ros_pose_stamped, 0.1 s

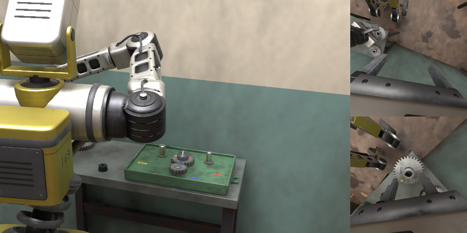R 325 99 868, 0 0 -100, 65 76 0, 58. L 328 322 1156, 0 0 -100, 0 100 0, 110. Base. Camera -748 -353 1385, 93 8 -35, 10 -99 4
right_pose: {position: {x: 0.3247, y: 0.0991, z: 0.8681}, orientation: {x: -0.350, y: -0.937, z: 0.001, w: 0.000}}
right_gripper: {position: 0.0575}
left_pose: {position: {x: 0.3282, y: 0.3215, z: 1.1555}, orientation: {x: 0.000, y: -1.000, z: 0.000, w: 0.000}}
left_gripper: {position: 0.1100}
base: {forward: 0.0000, left: 0.0000, turn_left: 0.000}

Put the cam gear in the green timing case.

right_pose: {position: {x: 0.3257, y: 0.1000, z: 0.8571}, orientation: {x: -0.349, y: -0.937, z: -0.002, w: 0.000}}
left_pose: {position: {x: 0.3282, y: 0.3212, z: 1.1557}, orientation: {x: 0.000, y: -1.000, z: 0.000, w: 0.000}}
